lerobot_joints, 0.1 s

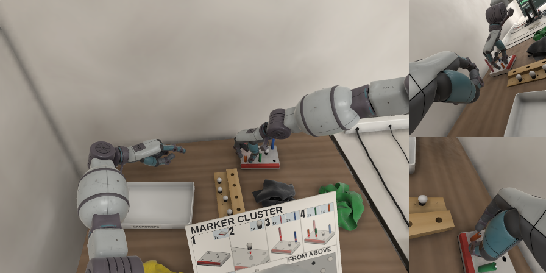R joints 98 27 -121 74 71 -19 30, 825 -71 52, 3 1 -100, 80 60 3, 12, tips 21 34 153, 23 82 155, 9 52 90. L joints 55 26 -16 54 96 -77 -83, 824 250 121, 16 -47 -87, -27 83 -49, 0, tips 44 -96 117, 40 -136 150, 8 -50 80. Torso joints 531. Base. Camera 28 240 931, 73 -14 -66, -24 -97 -6
{"right_j1.pos": 98.1, "right_j2.pos": 27.5, "right_j3.pos": -121.2, "right_j4.pos": 74.4, "right_j5.pos": 70.8, "right_j6.pos": -18.5, "right_j7.pos": 29.7, "right_grip.pos": 10, "right_thumb_x.pos": 21.3, "right_thumb_y.pos": 34.3, "right_thumb_z.pos": 153.5, "right_index_x.pos": 22.9, "right_index_y.pos": 81.9, "right_index_z.pos": 154.9, "right_middle_x.pos": 8.8, "right_middle_y.pos": 52.1, "right_middle_z.pos": 89.8, "left_j1.pos": 54.7, "left_j2.pos": 26.0, "left_j3.pos": -15.8, "left_j4.pos": 54.3, "left_j5.pos": 95.5, "left_j6.pos": -76.6, "left_j7.pos": -83.0, "left_grip.pos": 0, "left_thumb_x.pos": 44.1, "left_thumb_y.pos": -95.5, "left_thumb_z.pos": 117.1, "left_index_x.pos": 39.8, "left_index_y.pos": -136.4, "left_index_z.pos": 149.5, "left_middle_x.pos": 7.7, "left_middle_y.pos": -50.0, "left_middle_z.pos": 80.1, "t1.pos": 530.9, "forward.pos": 0.0, "left.pos": 0.0, "turn_left.pos": 0.0}

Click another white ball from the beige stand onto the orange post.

{"right_j1.pos": 98.1, "right_j2.pos": 27.5, "right_j3.pos": -121.2, "right_j4.pos": 74.4, "right_j5.pos": 70.8, "right_j6.pos": -18.5, "right_j7.pos": 29.7, "right_grip.pos": 11, "right_thumb_x.pos": 21.4, "right_thumb_y.pos": 34.2, "right_thumb_z.pos": 153.5, "right_index_x.pos": 23.4, "right_index_y.pos": 82.3, "right_index_z.pos": 154.9, "right_middle_x.pos": 8.9, "right_middle_y.pos": 54.3, "right_middle_z.pos": 93.1, "left_j1.pos": 54.6, "left_j2.pos": 26.0, "left_j3.pos": -15.8, "left_j4.pos": 54.3, "left_j5.pos": 95.5, "left_j6.pos": -76.6, "left_j7.pos": -83.0, "left_grip.pos": 0, "left_thumb_x.pos": 44.0, "left_thumb_y.pos": -95.4, "left_thumb_z.pos": 117.1, "left_index_x.pos": 39.7, "left_index_y.pos": -136.2, "left_index_z.pos": 149.6, "left_middle_x.pos": 7.7, "left_middle_y.pos": -50.0, "left_middle_z.pos": 80.0, "t1.pos": 530.9, "forward.pos": 0.0, "left.pos": 0.0, "turn_left.pos": 0.0}
